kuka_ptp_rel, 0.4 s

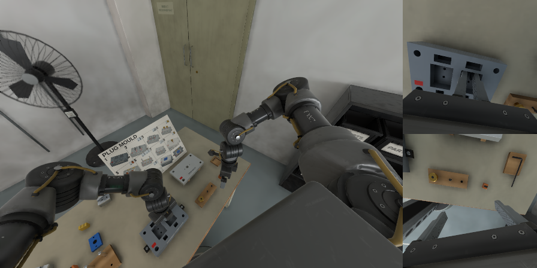R joints 91 44 -125 125 -61 -18 -60, 381 -300 147, 0 1 -100, 72 -69 0, 110. L joints 74 -2 -120 97 -63 -19 32, 369 21 46, 0 0 -100, 41 -91 0, 14. Torso joints 871. Base. Camera 124 -37 772, 65 -33 -69, -45 -89 0

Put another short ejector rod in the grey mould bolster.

R: PTP_REL {A1 0.01, A2 -0.11, A3 0.01, A4 0.06, A5 -0.06, A6 -0.02, A7 0.17}
L: PTP_REL {A1 3.35, A2 1.29, A3 2.30, A4 5.94, A5 -3.12, A6 1.00, A7 4.25}
